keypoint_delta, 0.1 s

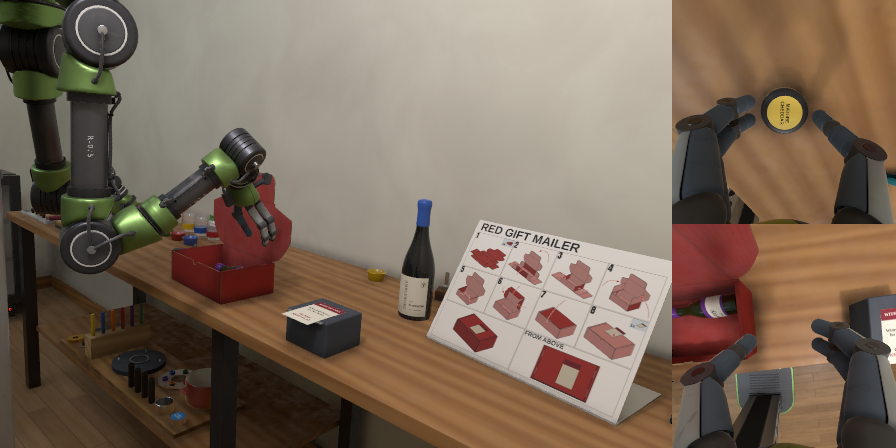R -170 268 1213, 31 90 31, 70 0 -72, 61, tips 0 -39 145, 12 38 147, -12 39 147. L -712 430 1789, -4 98 20, 98 0 22, 63, tips 0 40 146, 12 -39 147, -12 -39 147. Base. Camera 463, 1 19 98, 100 -7 0

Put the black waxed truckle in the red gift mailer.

R500500500503500497497500503i500501500m500500500 L500512501496501499505501501t500497499i500503500m500503500 B500500500
